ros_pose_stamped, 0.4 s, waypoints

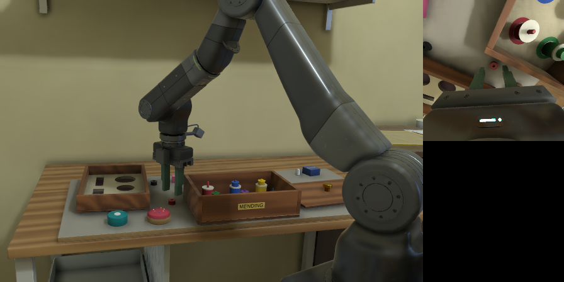R 604 124 56, 0 0 -100, -97 -26 0, 39. Base. Camera -307 580 421, 82 -52 -22, -53 -85 4
pose: {position: {x: 0.6039, y: 0.1238, z: 0.0565}, orientation: {x: 0.794, y: -0.608, z: 0.002, w: 0.001}}
gripper: {position: 0.0395}
base: {forward: 0.0000, left: 0.0000, turn_left: 0.000}

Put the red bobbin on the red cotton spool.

pose: {position: {x: 0.6037, y: 0.1239, z: 0.0279}, orientation: {x: 0.794, y: -0.608, z: -0.001, w: -0.002}}
gripper: {position: 0.0145}
base: {forward: 0.0001, left: 0.0001, turn_left: 0.000}
